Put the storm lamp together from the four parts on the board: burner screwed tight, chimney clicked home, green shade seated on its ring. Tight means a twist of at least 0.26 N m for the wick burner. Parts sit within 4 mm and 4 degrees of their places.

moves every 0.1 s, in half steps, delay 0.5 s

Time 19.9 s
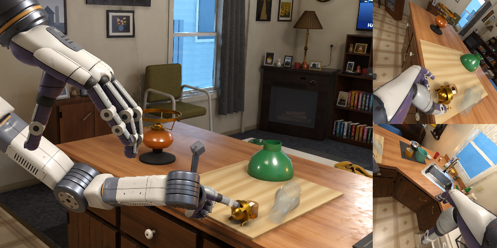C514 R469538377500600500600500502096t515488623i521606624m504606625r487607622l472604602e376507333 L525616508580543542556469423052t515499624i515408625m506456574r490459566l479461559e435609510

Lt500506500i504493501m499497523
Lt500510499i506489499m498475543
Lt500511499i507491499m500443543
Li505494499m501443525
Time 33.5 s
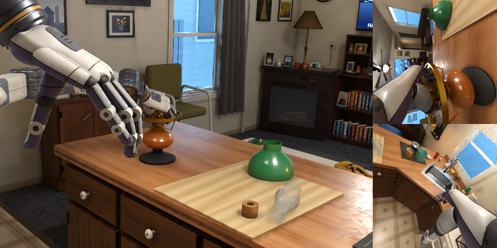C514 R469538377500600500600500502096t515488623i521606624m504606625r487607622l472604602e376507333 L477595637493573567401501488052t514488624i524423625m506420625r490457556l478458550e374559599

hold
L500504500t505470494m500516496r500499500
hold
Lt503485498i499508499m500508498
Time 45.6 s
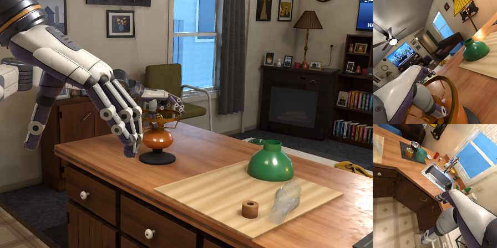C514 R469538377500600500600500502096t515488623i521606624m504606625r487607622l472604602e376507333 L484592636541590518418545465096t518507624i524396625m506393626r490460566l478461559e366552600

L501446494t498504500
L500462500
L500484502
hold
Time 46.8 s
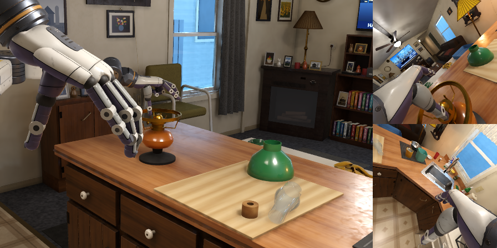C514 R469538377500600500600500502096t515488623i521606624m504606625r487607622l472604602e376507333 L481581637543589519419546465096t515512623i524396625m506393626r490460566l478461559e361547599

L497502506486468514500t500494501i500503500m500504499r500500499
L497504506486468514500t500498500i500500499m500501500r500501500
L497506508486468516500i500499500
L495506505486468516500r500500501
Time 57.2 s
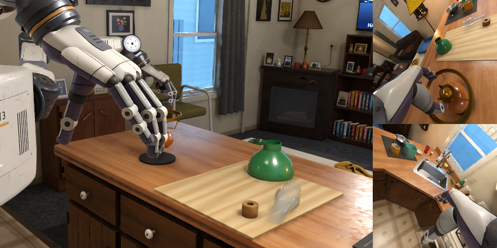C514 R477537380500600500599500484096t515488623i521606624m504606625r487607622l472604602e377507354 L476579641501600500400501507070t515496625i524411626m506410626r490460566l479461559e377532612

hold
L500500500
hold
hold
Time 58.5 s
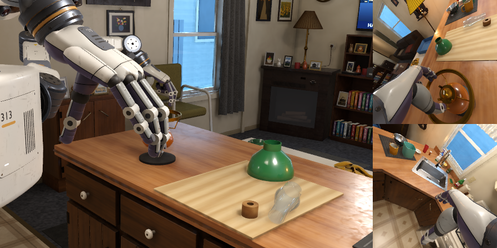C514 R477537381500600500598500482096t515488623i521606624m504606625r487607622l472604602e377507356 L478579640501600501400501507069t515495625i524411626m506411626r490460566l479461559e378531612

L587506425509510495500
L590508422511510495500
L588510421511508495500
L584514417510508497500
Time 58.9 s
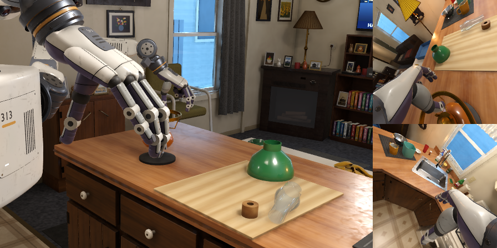C514 R477538381500600500598500482096t515488623i521606624m504606625r487607622l472604602e377507356 L495581626503600507401502513064t515492625i524413626m506412625r490460566l479461560e389530615

L578516416510510497500
L573520411511510495500
L569524411509508495500
L563526408509508495500
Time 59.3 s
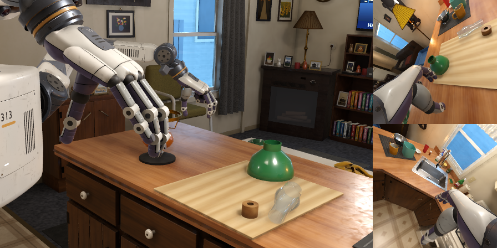C514 R477537381500600500598500482096t515488623i521606624m504606625r487607622l472604602e377507356 L513582610506599514402503520066t515494625i524413626m506412625r490460566l479461560e405533618

L558526401511508495500
L551530398513510496500
L545534397511510495500
L541538397510510497500
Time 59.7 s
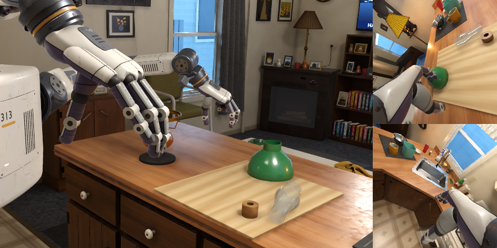C514 R477537381500600500598500482096t515488623i521606624m504606625r487607622l472604602e377507356 L528585595509598519403503526067t515494625i524413626m506412625r490460566l479461560e426554619

L537540396510508497500
L535540394508508497500
L533542394509508495500
L533540396509508495500
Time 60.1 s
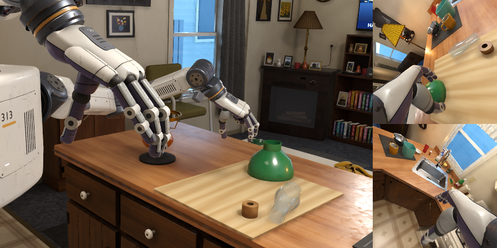C514 R477537381500600500598500482096t515488623i521606624m504606625r487607622l472604602e377507356 L540590576513596525405504531067t515494625i524413626m506412625r490460566l479461560e447576608

L531542395508508497500
L533540396508508497500
L533542398509510495500
L529536407509508495500
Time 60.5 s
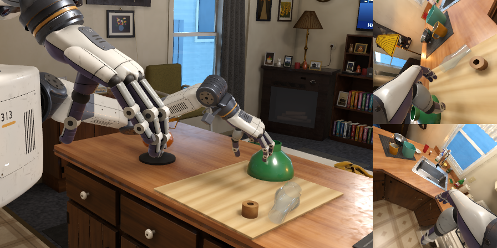C514 R477537381500600500598500482096t515488623i521606624m504606625r487607622l472604602e377507356 L550599552517593532408504538067t515494625i524413626m506412625r490460566l479461560e461585595

L523532420506506497500
L513518453504504499500
hold
hold
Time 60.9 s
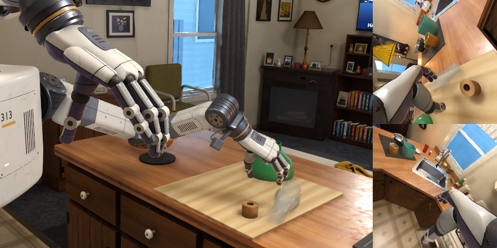C514 R477537381500600500598500482096t515488623i521606624m504606625r487607622l472604602e377507356 L557607531521591536410503544067t515494625i524413626m506412625r490460566l479461560e471591579

hold
L500500500
L504510503
L507526511
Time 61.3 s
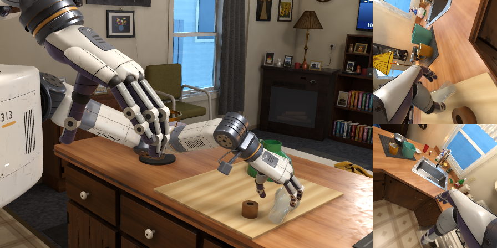C514 R477538381500600500598500482096t515488623i521606624m504606625r487607622l472604602e377507356 L562614515524588540412502548067t515494625i524413626m506412625r490460566l479461560e476594567

L510536518500502498500
L510534518
L508530515500500500500
L506526513
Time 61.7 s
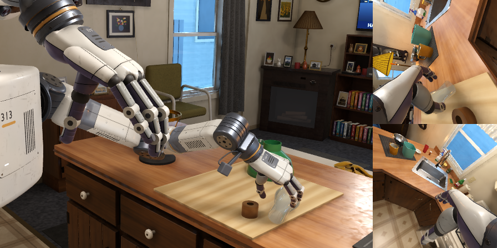C514 R477537381500600500598500482096t515488623i521606624m504606625r487607622l472604602e377507356 L562614515524588540412502548067t515494625i524413626m506412625r490460566l479461560e476594567

L505518509
L503510505
hold
hold
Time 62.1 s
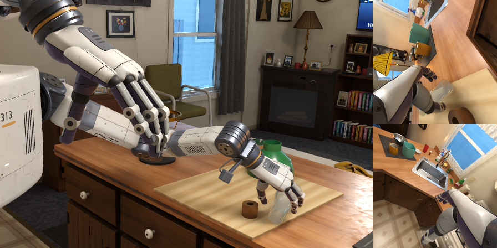C514 R477537381500600500598500482096t515488623i521606624m504606625r487607622l472604602e377507356 L563620518525588540413503549067t515494625i524413626m506412625r490460566l479461560e474596568

hold
hold
hold
L498498498
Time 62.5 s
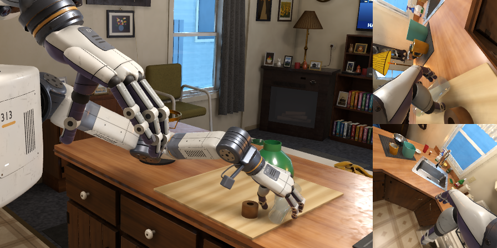C514 R477538381500600500598500482096t515488623i521606624m504606625r487607622l472604602e377507356 L564624520525588540413503549067t515494625i524413626m506412625r490460566l479461560e474597569

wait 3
Lt500497500i500504500m500505500
hold
Lt500497500i500504500m500505500
Lt500497500i500504500m500505500
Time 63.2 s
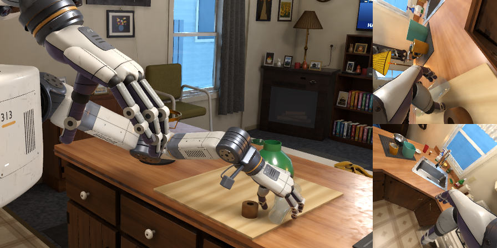C514 R477538381500600500598500482096t515488623i521606624m504606625r487607622l472604602e377507356 L564623519525588540413503549067t515494625i524413626m506412625r490460566l479461560e474597569

Lt500497500i500505500m500505500
Lt500497500i500505500m500505500
Lt500497500i500505500m500505500
Lt500496500i500505500m500505500
Lt500496500i500506500m500505500
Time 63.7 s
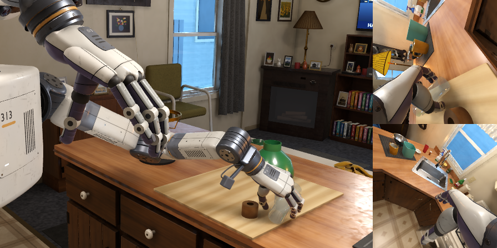C514 R477538381500600500598500482096t515488623i521606624m504606625r487607622l472604602e377507356 L564623519525588540413503549059t515491625i524417626m506417625r490460566l479461560e474597569

Lt500496500i500506500m500505500
Lt500495500i500506500m500505500
Lt500499500i500501500m500505500
Lt501492499i500504499m500503499
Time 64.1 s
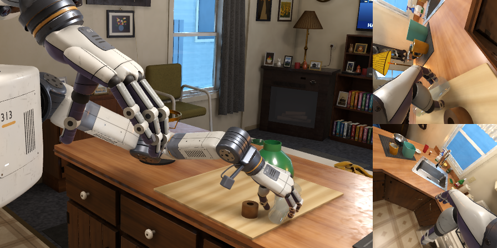C514 R477538381500600500598500482096t515488623i521606624m504606625r487607622l472604602e377507356 L564623519525588540413503549049t515487625i524423626m506424625r490460566l479461560e474597569

Lt502476495i499511497m500510496r500500498l500500498
Lt503462488i498518494m500516493r500500497l501500497
Lt504460486i497520494m500518492r500500497
L500490500t504460486i497521494m499520493r500500497l501499497
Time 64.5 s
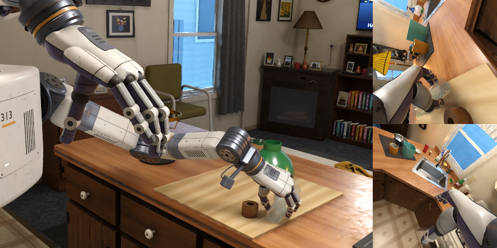C514 R477538381500600500598500482096t515488623i521606624m504606625r487607622l472604602e377507356 L564623519525588540413503549041t515484625i524429626m506429626r490460566l479461560e474597569

L500472500m499520492r500500497e507484505
L500456500i498522493r500500497l500500498
L500448500r500500497l500500498
L500460500
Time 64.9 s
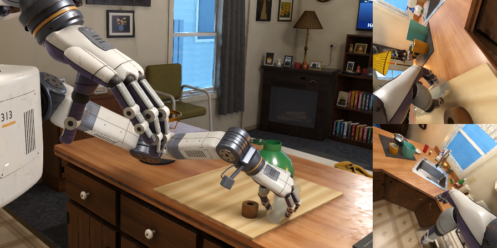C514 R477538381500600500598500482096t515488623i521606624m504606625r487607622l472604602e377507356 L564623519525588540413503549037t515482624i524430625m506430625r490460564l479461557e474597569

L500478498r500499497l500499498
hold
hold
Lr499499499l500499499
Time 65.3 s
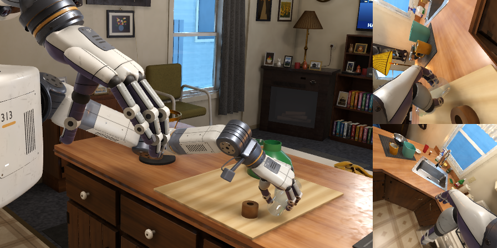C514 R477538381500600500598500482096t515488623i521606624m504606625r487607622l472604602e377507356 L564618519525588540413503549036t515481624i524430625m507430625r490460560l479460554e475595569

L499496504
L490486525490494499500
L483472550480488497500r500498499
L474464571472484496500
L470458581468482498500
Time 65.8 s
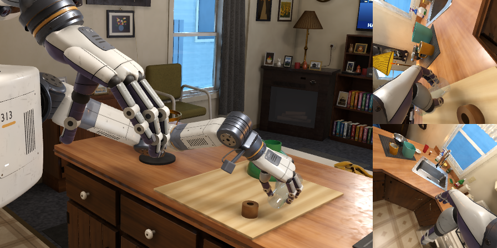C514 R477538381500600500598500482096t515488623i521606624m504606625r487607622l472604602e377507356 L564614519525588540413503549036t515481624i525430625m507430625r490459557l479459552e476593569

L468456586466482497500
L468454584466480497500
L468456584466480497500
L468458582466480497500e440478568
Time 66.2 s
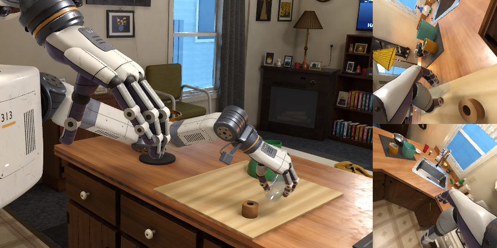C514 R477538381500600500598500482096t515488623i521606624m504606625r487607622l472604602e377507356 L562610525524591533410508543036t515481624i525430625m507430625r490458556l478458551e473593574

L466458582466482497500
L462456582466482497500
L460458581466480497500
L457458579466480497500
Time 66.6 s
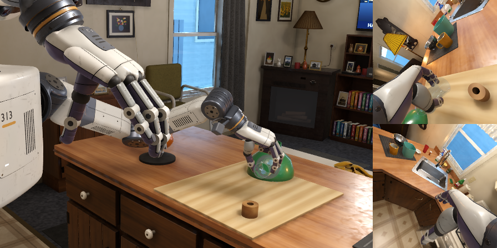C514 R477538381500600500598500482096t515488623i521606624m504606625r487607622l472604602e377507356 L555601542523596513406519527036t515481624i525430625m507430625r490457556l478458551e463592588

L455462573468482498500
L456464567472484498500e423460544
L459464559472484498500e436490525
L458464557472484496500e451536503
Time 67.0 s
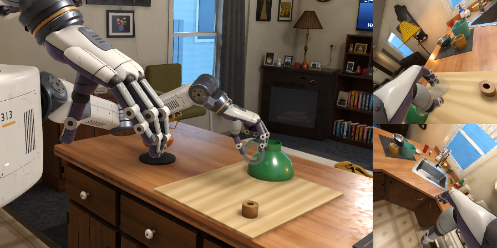C514 R477538381500600500598500482096t515488623i521606624m504606625r487607622l472604602e377507356 L549594556525597495404525512036t515481624i525430625m507430625r490457556l478458551e450587602

L453464562472484496500e459566488
L446464567470482498500
L438460568468480498500
L434460567466480497500
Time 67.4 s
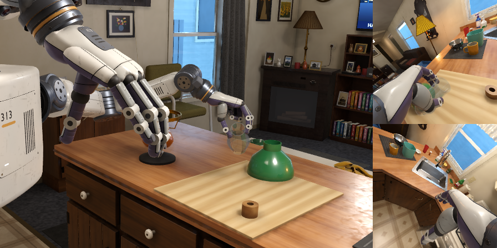C514 R477537381500600500598500482096t515488623i521606624m504606625r487607622l472604602e377507356 L539585572529592475404528491036t515481624i525430625m507430625r490457556l478458551e434579613

L432460567466480497500
L432462565466482497500t505460486
L432460565466482497500
L432460565466482499500
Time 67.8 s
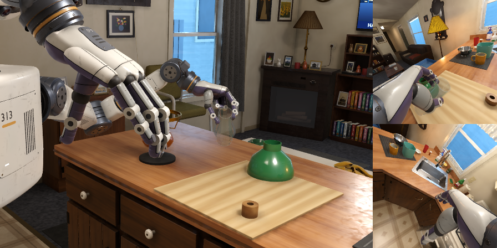C514 R477538381500600500598500482096t515488623i521606624m504606625r487607622l472604602e377507356 L530577584535584460407526473036t515481624i525430625m507430625r490457556l478458551e424589612

L431460563466480499500
L431462563466480497500
L430462565466482497500
L430466569468484498500
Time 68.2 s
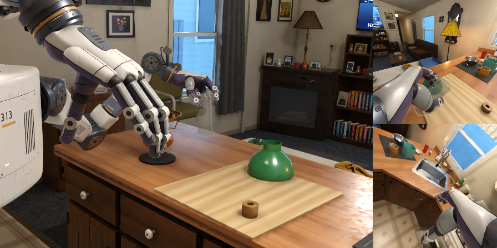C514 R477538381500600500598500482096t515488623i521606624m504606625r487607622l472604602e377507356 L516568597544572446413520455036t516481624i525430625m507430625r490457556l478458551e419600608

L427470577472486498500
L428478583480490499500
L429486587488492498500e488480514
L433494590494496499500
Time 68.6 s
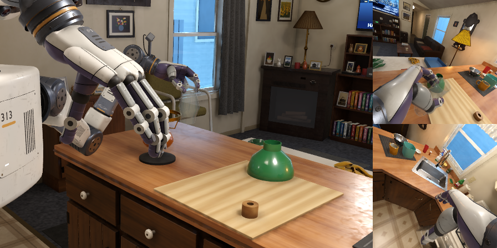C514 R477538381500600500598500482096t515488623i521606624m504606625r487607622l472604602e377507356 L502559610554556437421509440036t516481624i525430625m507430625r490457556l478458551e417604605

L440506582
L457526561e483494506
L475538537e478508497
L490528515
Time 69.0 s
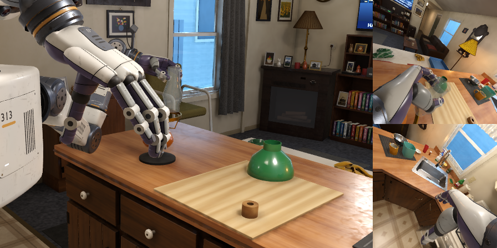C514 R477538381500600500598500482096t515488623i521606624m504606625r487607622l472604602e377507356 L487553626561544434427499432036t516481624i525430625m507430625r490457556l478458551e416604606

L497510504
hold
hold
L500504498498500498500
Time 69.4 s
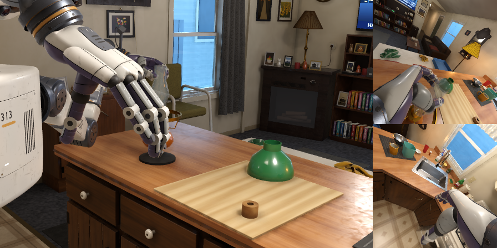C514 R477538381500600500598500482096t515488623i521606624m504606625r487607622l472604602e377507356 L477555640561542433427498432036t516481624i525430625m507430625r490457556l478458551e413600608

L499510496497500495500
L499516496497500495500
L500518498
L500522500498500498500
L500524500
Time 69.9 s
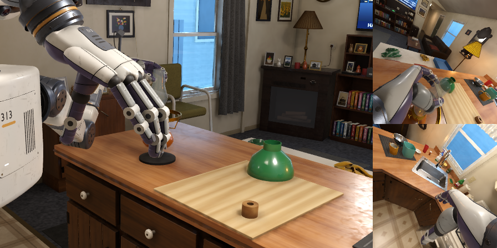C514 R477538381500600500598500482096t515488623i521606624m504606625r487607622l472604602e377507356 L476558642561543433427498431036t516481624i525430625m507430625r490457556l478458551e412601608

L500524500
L500522500
L500514500
hold
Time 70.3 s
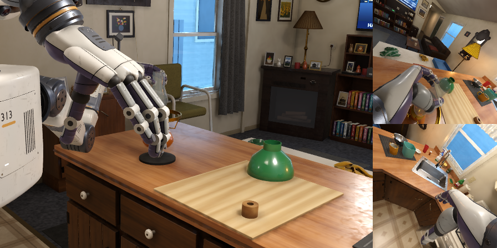C514 R477538381500600500598500482096t515488623i521606624m504606625r487607622l472604602e377507356 L476561641562540433427498431036t516481624i525430625m507430625r490457556l478458551e412604606

hold
hold
L500512500
L500520500
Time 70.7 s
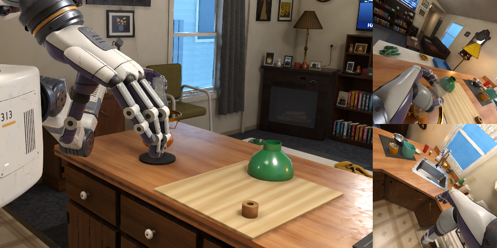C514 R477538381500600500598500482096t515488623i521606624m504606625r487607622l472604602e377507356 L476566641563539433427498431036t516481624i525430625m507430625r490457556l478458551e411608603

L500524500
L502530500
L504534503
L504534501
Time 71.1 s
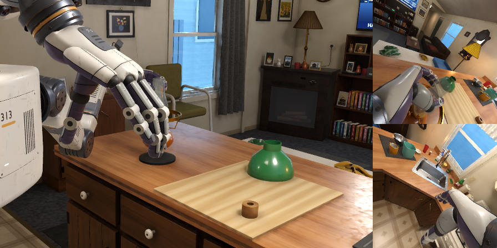C514 R477538381500600500598500482096t515488623i521606624m504606625r487607622l472604602e377507356 L476566641563539433427499431036t516481624i525430625m507430625r490457556l478458551e411608603

L504534501
hold
L504532501
hold
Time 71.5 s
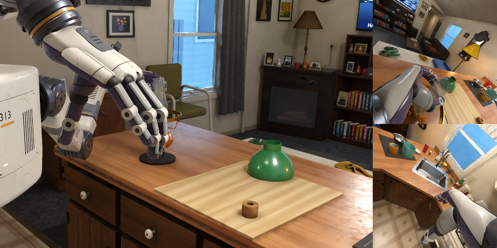C514 R477538380500600500598500482096t515488623i521606624m504606625r487607622l472604602e377507356 L475568641564538433427501431036t520481624i526430625m508430625r490457556l478458551e411609602

hold
hold
L504518501
L504506501
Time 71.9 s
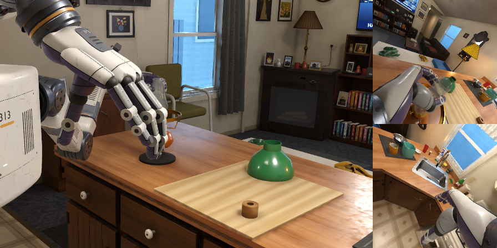C514 R477538380500600500598500482096t515488623i521606624m504606625r487607622l472604602e377507356 L475568641564538433427501431036t523480624i527429626m508429625r490457556l478458551e411610602

L504500501
L502496500
L502494500
L502492500
hold
L500494500500500500500i496521494
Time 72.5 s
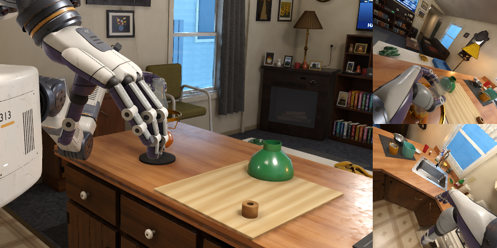C514 R477538380500600500598500482096t515488623i521606624m504606625r487607622l472604602e377507356 L475568641564538433427501431036t522480624i526429626m507429625r490457556l478458551e411609602

hold
hold
L500496500t504460485i498521493m499519492
hold
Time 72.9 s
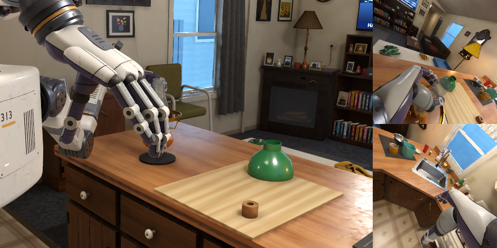C514 R477537381500600500598500482096t515488623i521606624m504606625r487607622l472604602e377507356 L476567641563539433427498431036t519481624i525430626m506430625r490457556l478458551e411608603

L500494500
L500492500
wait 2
L500496500500500500500t504469491i498515496m501515495
L500498500t501489498i499505499m500505499
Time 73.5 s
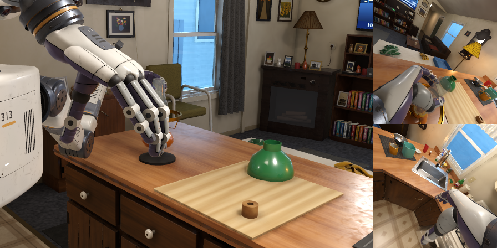C514 R477537381500600500598500482096t515488623i521606624m504606625r487607622l472604602e377507356 L476567641563539433427498431036t518481624i524430626m505430625r490457556l478458551e411608603

Lt500501500i500499500m500499500
Lt500503500i500497500m499497500
Lt500504500i500495500m500495500
Lt499507500i500488500m501489500r500502503l500501501
Lt498504500i500491500m501492500r500502506l501502505
Lt498501500m501496500r500501504l500501504
Lt499498500i500500499r500500502l500501503
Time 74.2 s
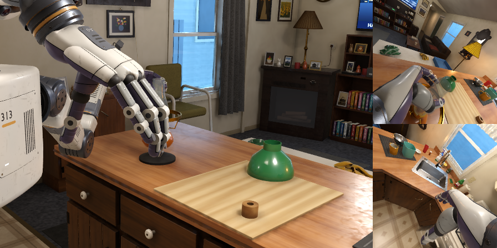C514 R477537381500600500598500482096t515488623i521606624m504606625r487607622l472604602e377507356 L476567642562539433427498431040t517484625i524429626m505429625r490457556l478458551e411608603

L500504500m501500500r500500502l500500502
hold
Lr500500502l500500502
Lr500500502
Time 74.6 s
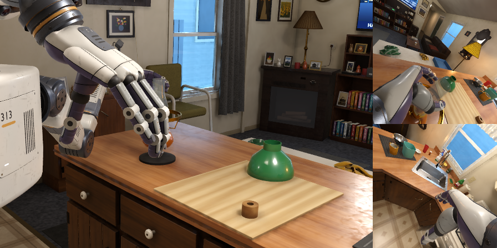C514 R477538381500600500598500482096t515488623i521606624m504606625r487607622l472604602e377507356 L476567641562539433427498431056t516490625i524419626m505419625r490459560l479460554e411608603

Lr500500502l500500502
Lr500500502l501500501
L490492511t500512500i500488501m500488500l501500501
L472480530t500513500i500487501m500487500r500501501e487474520
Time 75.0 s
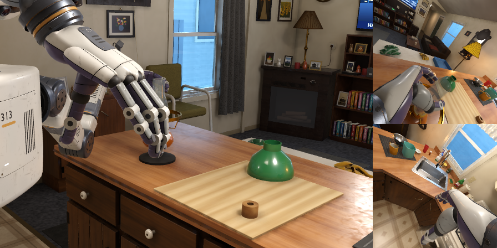C514 R477538381500600500598500482096t515488623i521606624m504606625r487607622l472604602e377507356 L476567641562539432427498431054t515488625i524419625m506419625r490459562l478460557e411608603

L466458542502502502500i500490500l500501501e473450537
L479430537504502503500e481430546
L499408524507502505500t500501500e502418545
L519398509509502505500
L543412494511504508500
L571444482515504510500
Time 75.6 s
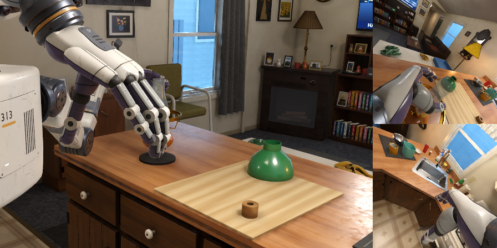C514 R477538381500600500598500482096t515488623i521606624m504606625r487607622l472604602e377507356 L474565644562539432427498431072t515497625i524409626m506410626r490459565l479460559e410606605

L588484474516506512500
L593520469516506512500
L592544466517506510500
L588552464517504508500
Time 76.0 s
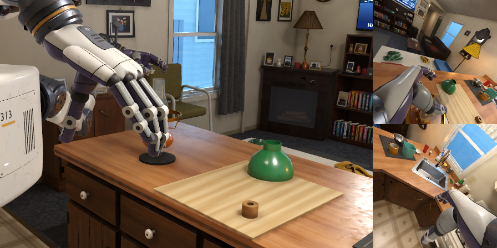C514 R477537381500600500598500482096t515488623i521606624m504606625r487607622l472604602e377507356 L471551650560543433426498433079t515501625i524406626m506406625r490460566l478461560e409590614

L590554462515504510500
L590552464515506510500
L590552462517506510500
L590552464517506510500
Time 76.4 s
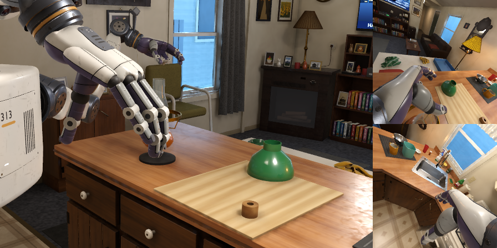C514 R477538381500600500598500482096t515488623i521606624m504606625r487607622l472604602e377507356 L488544645553556436423499436079t515500625i524406626m506406625r490460566l478461560e413580617

L590554464515504510500
L590554462515504508500
L590552462515504508500
L592552462517506510500
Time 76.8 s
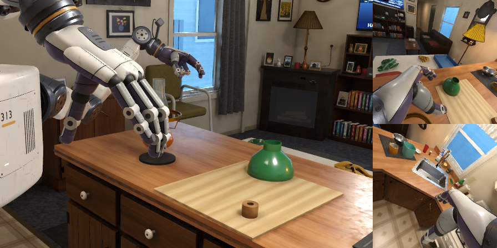C514 R477537381500600500598500482096t515488623i521606624m504606625r487607622l472604602e377507356 L504553639547565440421500439079t515500625i524406626m506406625r490460566l478461560e415579617

L592554462517506510500
L590554462517504510500
L590552464515504510500e570394476
L590552464517504510500
